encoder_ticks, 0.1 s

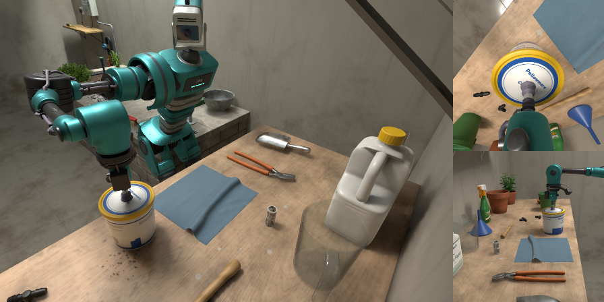R joints 0 100 27 80 -82 91 -158, 393 -483 117, 5 -1 -100, 46 89 1, 0. Torso joints 409. Camera 805 -649 505, -53 65 -54, 75 66 4
2044,3184,2355,2960,1117,3079,253,0,409

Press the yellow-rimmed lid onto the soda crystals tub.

2029,3179,2346,2965,1115,3055,253,0,409
